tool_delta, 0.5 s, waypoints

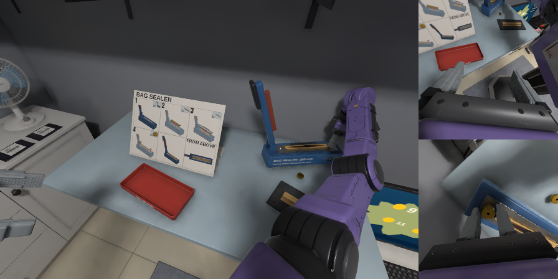R 540 515 578, 0 100 0, -69 0 -72, 33. L -315 285 165, 69 62 37, 50 -3 -87, 94. Base. Camera 1452, 0 65 76, 100 0 0

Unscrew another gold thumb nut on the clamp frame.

R500500500500500638500 L500500500 B500500500
